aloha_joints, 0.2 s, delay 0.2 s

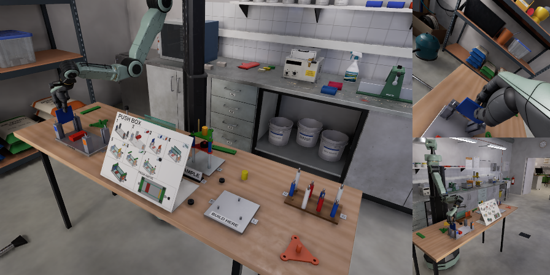R joints -33 30 76 -38 -98 75, 653 230 167, 0 -1 -100, 65 -76 1, 1, tips 20 44 149, 31 64 150, 8 65 149, -14 52 67. Torso joints 822. Base. Camera 260 1666 734, -24 -84 -49, -96 26 2
[-0.580, 0.515, 1.326, -0.655, -1.718, 1.304, 0.01, 0.020, 0.044, 0.149, 0.031, 0.064, 0.150, 0.008, 0.065, 0.149, -0.014, 0.052, 0.067, 0.822, 0.000, 0.000, 0.000]

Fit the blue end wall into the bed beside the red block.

[-0.579, 0.507, 1.264, -0.650, -1.661, 1.347, 0.00, 0.021, 0.055, 0.146, 0.029, 0.057, 0.148, 0.008, 0.060, 0.146, -0.014, 0.052, 0.067, 0.822, 0.000, 0.000, 0.000]
